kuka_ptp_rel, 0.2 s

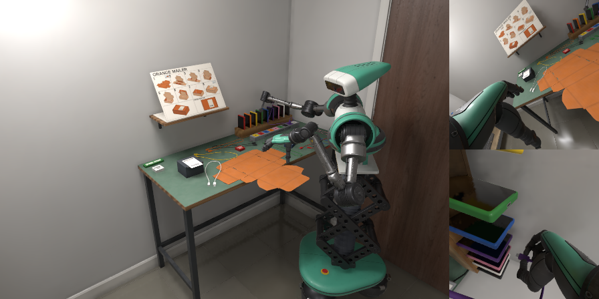R joints 62 49 -27 52 -18 -83 0, 499 -727 1056, -60 -69 -41, 75 -66 0, 2, tips 18 35 106, 18 59 107, 7 45 63, -10 43 56, -22 42 51. L joints 6 49 46 132 86 -95 -6, 370 342 1124, 24 -13 -96, -84 46 -27, 96, tips 15 12 123, 21 -106 124, 4 -106 125, -13 -107 122, -28 -104 102. Torso joints 268. Base. Camera 276 1670 1763, 23 -88 -42, -97 -23 -4

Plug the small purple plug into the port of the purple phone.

R: PTP_REL {A1 1.10, A2 -1.22, A3 -0.59, A4 -3.26, A5 -0.88, A6 1.84, A7 0.95}
R: GRIP(0.0)
L: PTP_REL {A1 -0.01, A2 -0.02, A3 0.01, A4 -0.05, A5 0.00, A6 0.00, A7 -0.06}
